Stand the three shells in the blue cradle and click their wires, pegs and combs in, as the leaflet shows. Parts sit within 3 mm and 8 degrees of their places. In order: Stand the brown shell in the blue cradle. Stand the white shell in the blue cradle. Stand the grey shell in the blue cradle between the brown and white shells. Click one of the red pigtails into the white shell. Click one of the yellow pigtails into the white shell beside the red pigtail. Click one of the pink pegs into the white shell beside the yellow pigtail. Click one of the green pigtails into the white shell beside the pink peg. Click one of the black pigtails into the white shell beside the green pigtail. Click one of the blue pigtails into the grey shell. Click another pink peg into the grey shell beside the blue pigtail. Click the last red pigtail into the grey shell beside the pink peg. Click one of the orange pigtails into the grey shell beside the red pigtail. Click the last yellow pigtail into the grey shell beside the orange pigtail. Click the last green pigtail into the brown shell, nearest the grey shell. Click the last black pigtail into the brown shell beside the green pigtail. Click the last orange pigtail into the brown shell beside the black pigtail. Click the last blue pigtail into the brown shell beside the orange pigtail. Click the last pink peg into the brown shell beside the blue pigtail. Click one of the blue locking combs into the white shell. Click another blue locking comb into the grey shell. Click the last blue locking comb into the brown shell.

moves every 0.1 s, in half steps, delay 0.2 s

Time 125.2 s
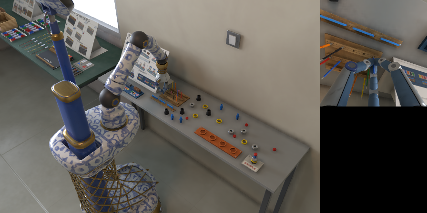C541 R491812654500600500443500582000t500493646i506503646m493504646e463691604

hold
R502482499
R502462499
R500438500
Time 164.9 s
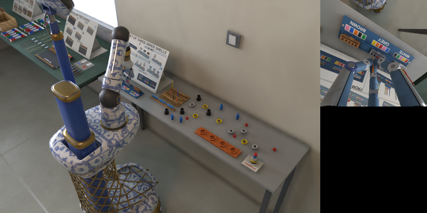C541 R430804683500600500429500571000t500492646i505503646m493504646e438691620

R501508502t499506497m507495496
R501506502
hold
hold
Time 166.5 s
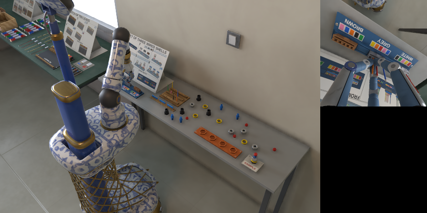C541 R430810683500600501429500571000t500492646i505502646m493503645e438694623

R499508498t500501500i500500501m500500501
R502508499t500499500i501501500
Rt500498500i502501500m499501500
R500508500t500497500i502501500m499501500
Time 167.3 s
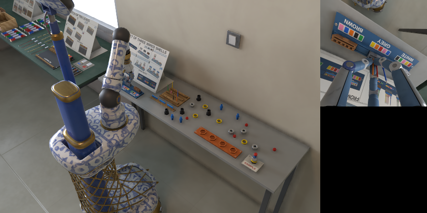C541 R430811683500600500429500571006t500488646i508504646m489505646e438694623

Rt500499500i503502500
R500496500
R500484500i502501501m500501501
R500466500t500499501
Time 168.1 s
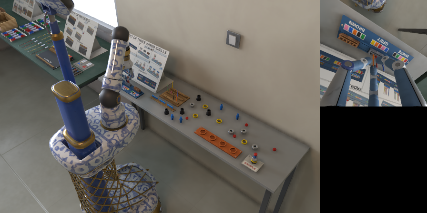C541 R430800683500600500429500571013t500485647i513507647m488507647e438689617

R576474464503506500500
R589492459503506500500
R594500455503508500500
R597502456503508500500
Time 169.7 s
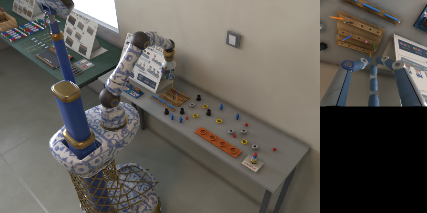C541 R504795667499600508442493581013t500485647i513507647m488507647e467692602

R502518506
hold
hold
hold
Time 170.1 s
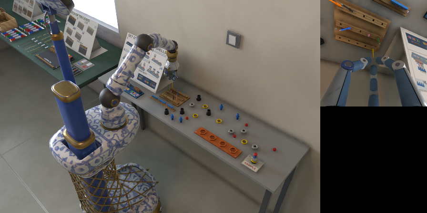C541 R506799669500600509442493581013t500485647i513507647m488507647e469695604

hold
R500514500
R500530500
R500546500
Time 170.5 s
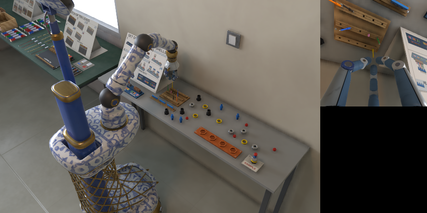C541 R506800669500600509442493581013t500485647i513507647m488507647e469696604

R499554498
R499548498
R500536500
R500518500
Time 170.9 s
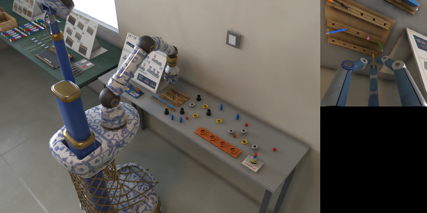C541 R506810669500600509442493581013t500485647i513507647m488507647e472700607

hold
hold
Rt500503500i497499500m503498500
Rt500506500i495497500m505497500
hold
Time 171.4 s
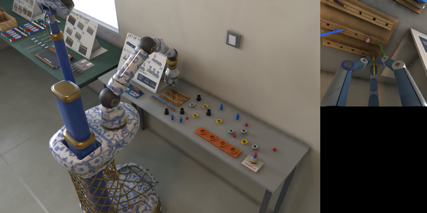C541 R506812669500600509442493581013t500485647i513507647m488507647e473701608

Rt500506500i495497500m505497500
Rt500506500i495497500m505497500
Rt500502499i497498498m503498498
Rt500505497i493496495m507496495
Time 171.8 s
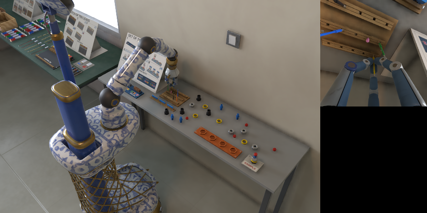C541 R506812669500600509442493581002t500491647i508505648m492505647e473701608

Rt500508494i489494491m511493491
hold
R500498500i490494493m510494493
R500484500i490495494
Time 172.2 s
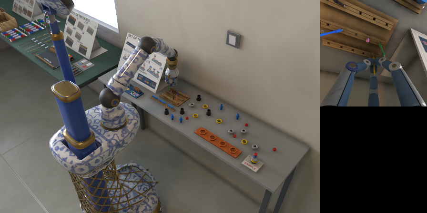C541 R506812669500600509442493581000t500493646i507504646m494504646e473701608

R500464500
R500440500
R498424497
R489414489
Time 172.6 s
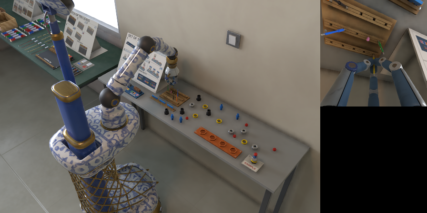C541 R506807669500600509442493581000t500493646i507504646m494504646e471698606

R476418475
R451444457
R426474443
R410492461498498501500
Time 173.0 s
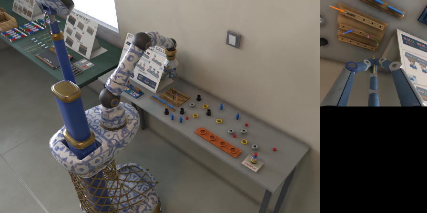C541 R502790666500600509442493581000t500493646i507504646m494504646e463687598

R399498490497494502500
R396502519496492501500
R397500536497492500500
R397500544498492501500
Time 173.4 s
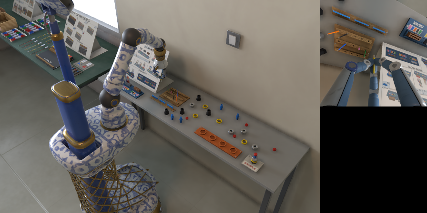C541 R483788660500600509440493580000t500493646i507504646m494504646e452680594

R400500544498490501500
R402500543498490501500
R402500543498492501500
R400500544498492501500
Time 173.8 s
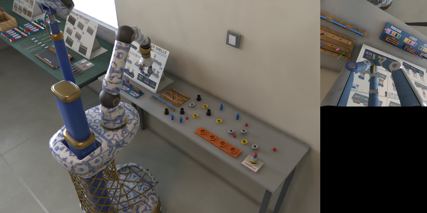C541 R461788669500600507435495576000t500493646i507504646m494504646e445680599

R405504543498492501500
R421522535498492501500
R444544525500494500500
R468556514
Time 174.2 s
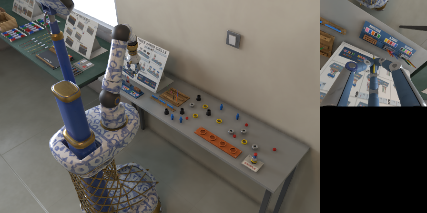C541 R440789678499600505431496572000t500493646i507504646m494504646e440682608

R485558507
R494548505
R495532506
R496516505
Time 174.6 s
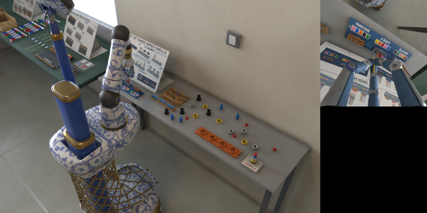C541 R433801681499600505429496571000t500493646i507504646m494504646e440688615

hold
hold
hold
Ri491495495
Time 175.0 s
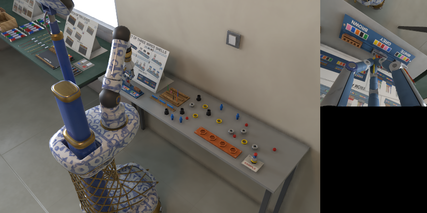C541 R433804682499600505429496571000t500493646i507504646m494504646e440689617

hold
hold
R498502497496500498500
R498506497495500496500
R499508498495500496500
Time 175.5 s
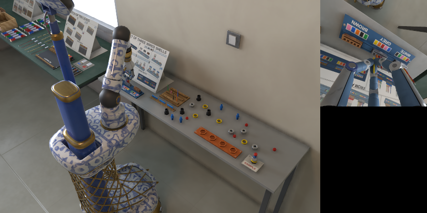C541 R433804682499600505429496571000t500493646i507504646m494504646e440689616

R501506502
R501506502
R500508500
hold
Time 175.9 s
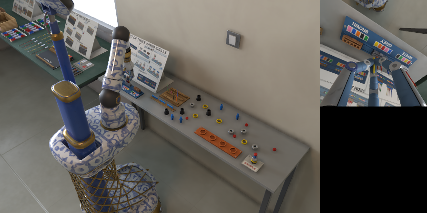C541 R433806681501600502429500571000t500493646i507504646m494504646e439690619

hold
hold
R500508500t500508496m509495495
R500518503
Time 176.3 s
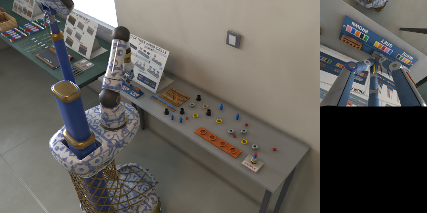C541 R433807681501600502429500571000t500493646i507504646m494504646e439691619

R500520503
R500516500
R499514498
R500518500
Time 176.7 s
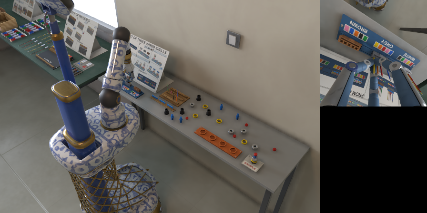C541 R432810682501600502429500571000t500493646i507504646m494504646e439692621

hold
hold
Rt500508496i489494494m510494494
hold
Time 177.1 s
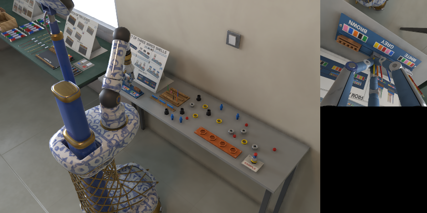C541 R432811682502600502429499571000t500493646i507504646m494504646e439693621

Rt500506497i492496496m508496496
R500510497t500502499i497499499m503499499
R500506497t500499500i501500500m499500500
Rt500499500i501501500m499501500
Rt500498500i502501500m498501500
Rt500498500i502501500m498501500
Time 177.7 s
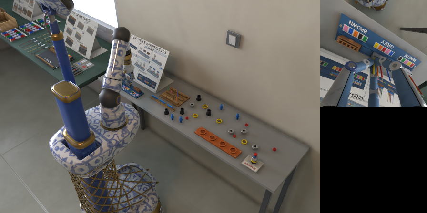C541 R432811682501600502429499571002t500491646i508504646m493504646e439693621

Rt500496500i503502500m497502500
hold
hold
Rm498501500
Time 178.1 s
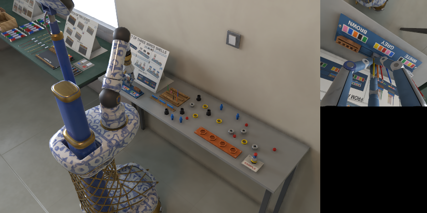C541 R432811681501600502429500571008t500488646i511506646m490506646e439693621

Rt500499500
R500496500
R500482500i501501500
R500466500
R500444500
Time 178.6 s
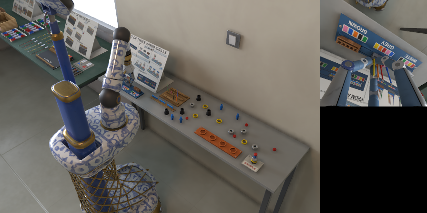C541 R432811681501600502429500571012t500486646i512506646m488507646e439692621

R504430499
R526434488500502500500
R550450477498504501500
R574472465498506501500
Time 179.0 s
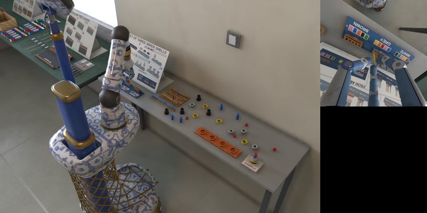C541 R433798681502600503429499571013t500486646i513507646m488507646e439686613

R590490459498508501500
R593500456498508501500
R594500455498508501500
R594500455497508500500
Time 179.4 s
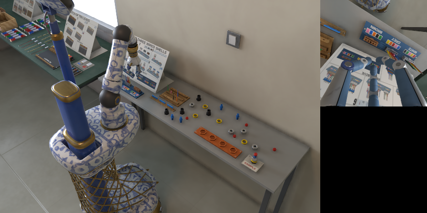C541 R450793674501600502433499574013t500486646i513507646m488507646e445683606

R594500455497508500500
R595500457498508501500
R595500457500508500500
R595500460499508498500
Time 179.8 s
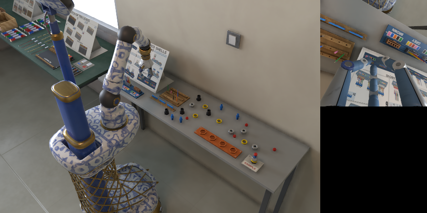C541 R468793665500600501437499578013t500486646i513507646m488507646e450682601

R592502469497508500500
R586506500
R569514528500502500500
R539524528
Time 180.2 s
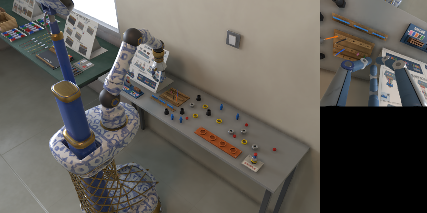C541 R491793657499600500442500582013t500486646i513507646m488507646e460686599

R514528515
R502516506
hold
R500500500
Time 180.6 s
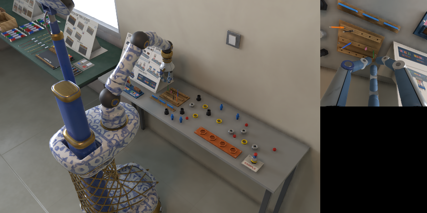C541 R498798661499600500442500582013t500486646i513507646m488507646e465691603

hold
hold
R500514500
R500530500
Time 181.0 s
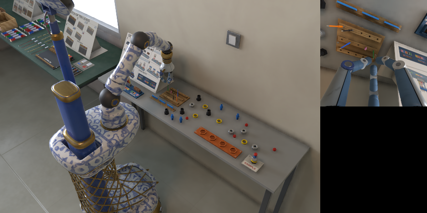C541 R498798662500600500442500582013t500486646i513507646m488507646e465691602

R500546500
R500556500
R500548500
R499534498
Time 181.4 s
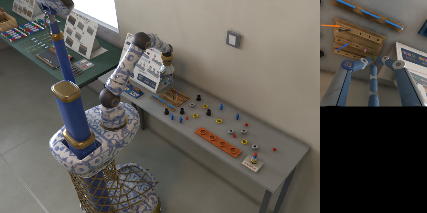C541 R498804662500600500442500582013t500486646i513507646m488507646e466693604

R499518498
hold
hold
Rt500503500i498499500m501499500
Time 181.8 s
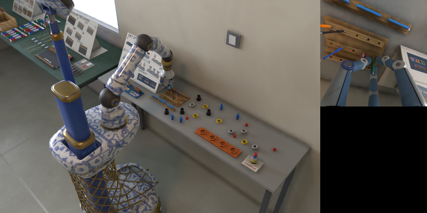C541 R498813662500600500442500582013t500486646i513507646m488507646e469697607

Rt500505500i496498500m503498500
hold
Rt500505500i496498500m503498500
Rt500505500i496498500m504498500
Rt500505500i496498500
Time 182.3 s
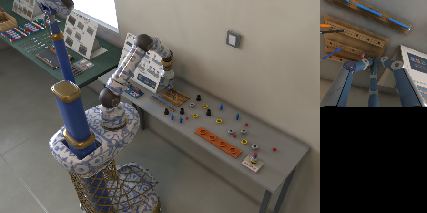C541 R498812662500600500442500582006t500490647i510506646m490506646e469697607

Rt500501500i496497500m504498500
Rt500503498i496498498m503498498
Rt500506496i493496495m507496495
Rt500509494i489494492m511494492
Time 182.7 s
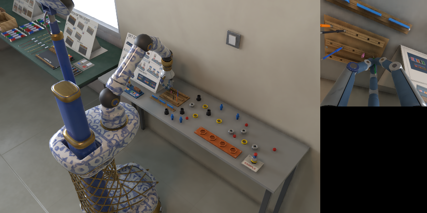C541 R498812662500600500442500582001t500493647i508504648m492505647e469697607

Rt500508495m510495493
R500498500t500507496i490495494m510495494
R500484500
R500464500
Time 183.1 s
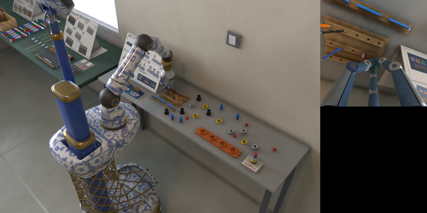C541 R498812662500600500442500582000t500495645i507503646m492504646e469697607

R500440500
R497422500
R484414499
R464420500500498500500
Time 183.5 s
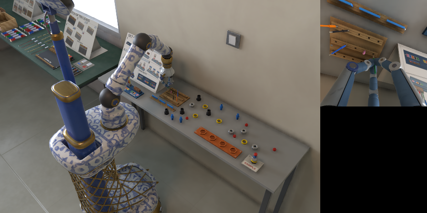C541 R498805662500600500442500582000t500495645i507503646m492504646e466694604

R433446501500496500500
R404476503498492501500
R394492506498492501500
R390498509498492501500
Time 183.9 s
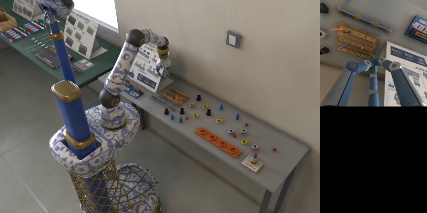C541 R488789662500600501441499580000t500495645i507503646m492504646e455683598

R393500515498490501500
R396500522498490501500
R398500531500490500500
R400502534500490500500
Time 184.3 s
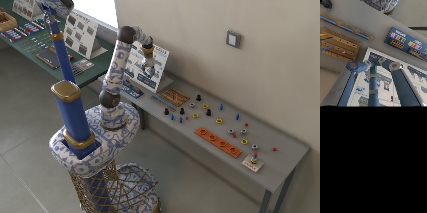C541 R467788664500600500436500577000t500495645i507503646m492504646e448680599

R419520532501492502500
R440542526500494503500
R465556514500496503500
R488558504
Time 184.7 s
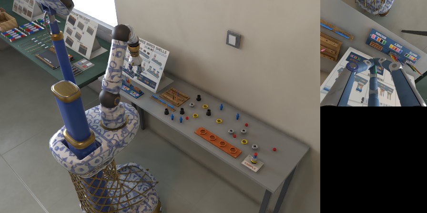C541 R445791671501600500430500572000t500495645i506503646m492504646e442682606

R499548498t500506497i490496494
R502536499
R502518499
hold
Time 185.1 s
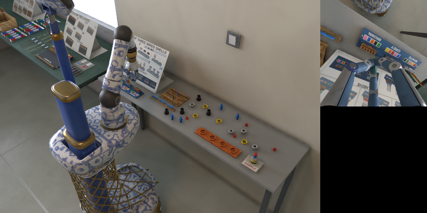C541 R442803672500600500429500571000t500495646i506504646m492504646e444686612

hold
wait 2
R500502497
R501504494502500499500
R502506496
